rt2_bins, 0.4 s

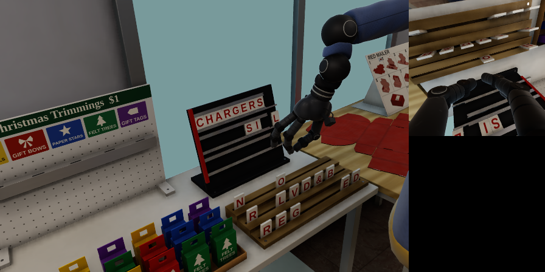R 571 -281 144, 33 14 -93, 39 88 28, 30, tips 0 -12 176, 15 18 178, -15 62 178. Camera 78 490 627, 69 -58 -43, -67 -74 -9

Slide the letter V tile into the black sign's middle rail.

0 119 141 121 117 136 184 206 128 128 128 128 128 128 128 128 128
